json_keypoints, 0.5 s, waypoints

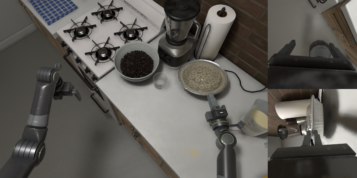R 671 -434 992, 98 16 -10, -10 -1 -100, 11. L 641 234 983, 0 0 -100, 0 -100 0, 110. Camera 274 -172 1836, 45 9 -89, 7 -100 -7
{"right": {"points": [553.4, -453.5, 1004.1, 672.8, -434.0, 1008.1, 669.7, -434.4, 976.8]}, "left": {"points": [641.5, 233.5, 1102.7, 641.2, 168.7, 982.6, 641.2, 298.7, 982.8]}}

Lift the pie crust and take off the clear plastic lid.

{"right": {"points": [558.1, -452.1, 994.2, 677.1, -433.5, 973.7, 661.1, -436.1, 930.5]}, "left": {"points": [641.3, 233.7, 1102.6, 641.2, 168.8, 982.6, 641.2, 298.8, 982.7]}}
